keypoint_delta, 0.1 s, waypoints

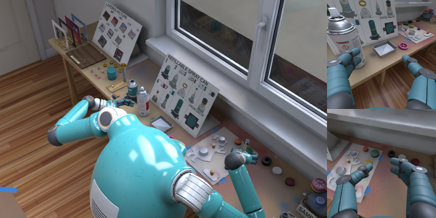R 360 1367 1185, 40 60 69, 86 -1 -50, 39, tips 0 -29 145, 12 27 146, -12 28 146. L -183 1445 1560, 93 36 10, 10 1 -100, 95, tips 0 57 146, 12 -55 147, -12 -55 147. Base. Camera 1562, -1 68 74, 100 1 0

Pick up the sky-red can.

R500501501496500503504500498t500500500i500500500m500501500 L470504564511481521496486510t500500500i500500500m500500500 B500500500
